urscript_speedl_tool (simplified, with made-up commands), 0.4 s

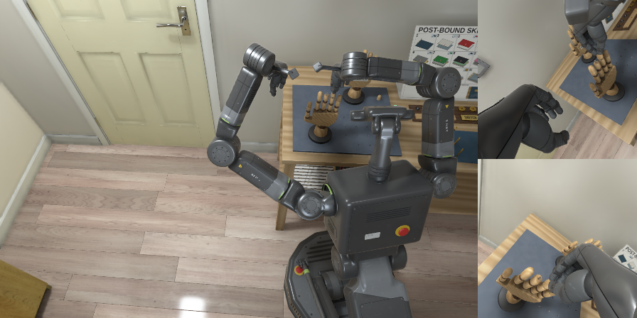R 309 863 882, 0 100 0, 12 0 99, 0, tips 16 40 124, 21 52 125, 4 54 125, -12 67 121, -28 69 109. L 98 816 843, 0 100 0, -51 0 -86, 29, tips 15 -25 125, 21 -69 126, 4 -69 126, -13 -69 122, -28 -71 109. Base. Camera 1917, -3 83 56, 100 4 0

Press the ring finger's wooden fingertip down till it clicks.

right: speedl(in_tool([-0.004, -0.004, 0.022, 0.00, 0.00, 0.00]), a=5)
right: rq_move(255)
right: set_thumb([-0.002, 0.007, -0.002])
right: set_index([-0.001, 0.012, 0.002])
right: set_middle([0.003, -0.015, -0.008])
right: set_ring([0.000, 0.000, 0.000])
right: set_little([0.000, 0.000, 0.000])
left: speedl(in_tool([0.001, 0.001, 0.000, 0.00, 0.00, 0.00]), a=5)
left: rq_move(178)
left: set_thumb([0.000, 0.000, 0.000])
left: set_index([0.000, 0.000, 0.000])
left: set_middle([0.000, 0.000, 0.000])
left: set_ring([0.000, 0.000, 0.000])
left: set_little([0.000, 0.000, 0.000])
set_base([0.000, 0.000, 0.000])
